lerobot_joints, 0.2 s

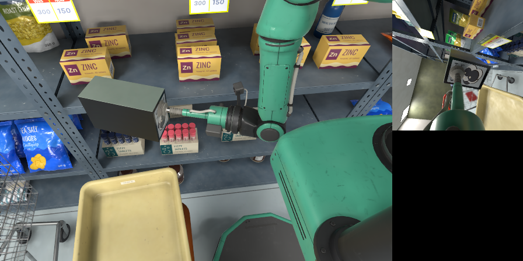R joints -43 38 45 108 -25 -95 -115, 326 405 1039, 37 93 -8, 29 -20 -94, 0. Torso joints 829. Camera -94 363 1480, 61 -7 -79, -12 -99 0
{"j1.pos": -43.0, "j2.pos": 38.4, "j3.pos": 45.0, "j4.pos": 107.9, "j5.pos": -25.3, "j6.pos": -95.1, "j7.pos": -114.6, "grip.pos": 0, "t1.pos": 829.2}

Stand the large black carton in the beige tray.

{"j1.pos": -43.4, "j2.pos": 44.7, "j3.pos": 47.4, "j4.pos": 102.5, "j5.pos": -33.0, "j6.pos": -97.6, "j7.pos": -117.7, "grip.pos": 0, "t1.pos": 829.3}
